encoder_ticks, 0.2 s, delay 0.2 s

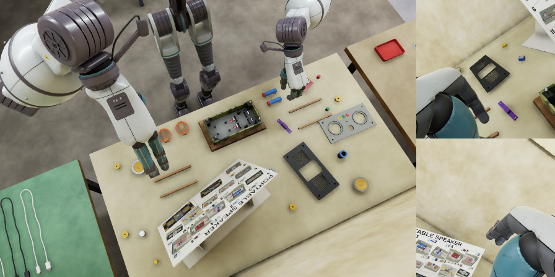R joints 82 51 -33 111 65 -110 40, 623 -304 585, 0 0 -100, 100 0 0, 119, tips 21 -13 152, 30 130 154, 6 130 155. L joints 22 55 -32 135 26 -83 53, 497 231 136, 0 0 -100, -100 0 0, 14, tips 21 -34 153, 23 -81 155, 9 -54 93. Torso joints 568. Base. Camera 861 -262 1185, -29 12 -95, 41 91 -1
2984,2625,1673,3310,2788,791,2502,119,21,-13,152,30,130,154,6,130,155,2300,2669,1680,3584,2345,1107,2653,14,21,-34,153,23,-81,155,9,-54,93,568,0,0,2048

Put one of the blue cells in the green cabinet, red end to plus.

2984,2625,1672,3309,2787,791,2501,119,21,-13,152,30,130,154,6,130,155,2188,2674,1676,3592,2256,1171,2678,14,21,-34,153,23,-81,155,9,-54,94,568,0,0,2048
